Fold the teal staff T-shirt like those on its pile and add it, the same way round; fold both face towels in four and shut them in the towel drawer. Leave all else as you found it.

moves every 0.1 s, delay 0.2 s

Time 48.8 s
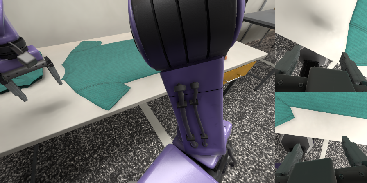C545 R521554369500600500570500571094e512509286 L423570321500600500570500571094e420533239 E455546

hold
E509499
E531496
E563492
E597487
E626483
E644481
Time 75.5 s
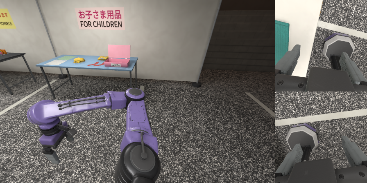C531 R420624329500600500507500600094e497579363 L402624145500600500507500600094e471577097 E414531

B528500500
B515500500
B505500502
B500500507
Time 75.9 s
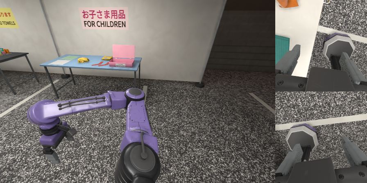C531 R421624329500600500507500600094e498579363 L402624145501600500507500600094e472577097 E414531

B499500515
B500500523
R498500499 B500500530
R498500499 L499501499 B500500537
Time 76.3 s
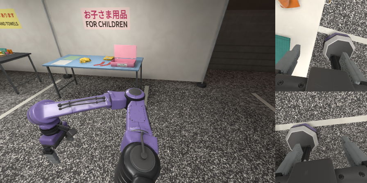C531 R420624329500600500507500600094e496579363 L402623145500600500507500600094e470577097 E414531

R499500499 L501500499 B500500544
B500500550
B500500556
L500500499 B500500561
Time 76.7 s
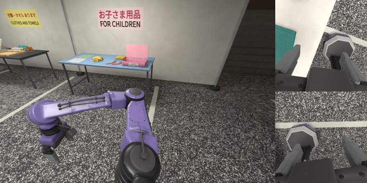C531 R420624329500600500507500600094e497579363 L402624145500600500507500600094e471577097 E414531

B500500567
R500500499 B500500572
R500499499 B500500577
L501500499 B500500580
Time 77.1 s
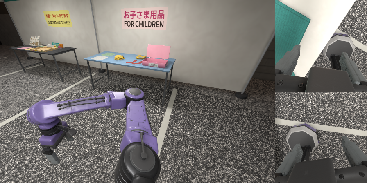C531 R420624329500600500507500600094e496579363 L402624145500600500507500600094e471577097 E414531

B500500583
B500500585
B500500587
B500500589
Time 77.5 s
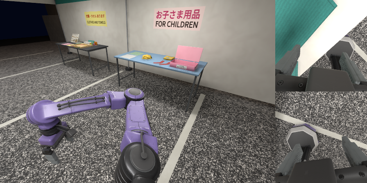C531 R420624329500600500507500600094e496579363 L402624145500600500507500600094e471577097 E414531

R500500499 L501499499500499500500 B500500590
B500500590
B500500589
L500500500 B500500588
